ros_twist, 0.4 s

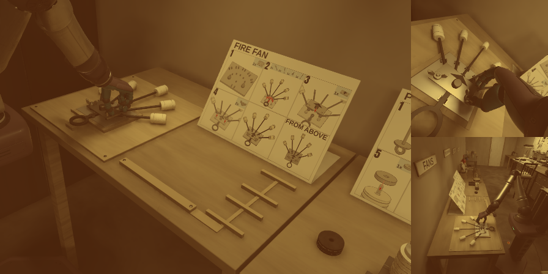R 438 -38 51, 0 0 -100, 100 8 0, 30, tips 16 28 124, 24 73 125, 6 73 125, -10 40 66, -21 39 59. Base. Camera -189 -896 612, 67 52 -53, 65 -76 7

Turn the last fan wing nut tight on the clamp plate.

twist: {linear: {x: -0.005, y: 0.054, z: 0.000}, angular: {x: 0.00, y: 0.00, z: 0.01}}
gripper: {position: 0.040}
thumb: {thumb_x: -0.001, thumb_y: -0.013, thumb_z: 0.001}
index: {index_x: 0.000, index_y: 0.000, index_z: 0.000}
middle: {middle_x: 0.000, middle_y: 0.000, middle_z: 0.000}
ring: {ring_x: 0.000, ring_y: 0.000, ring_z: 0.000}
little: {little_x: 0.000, little_y: 0.000, little_z: 0.000}
cmd_vel: {linear: {x: 0.000, y: 0.000}, angular: {z: 0.000}}
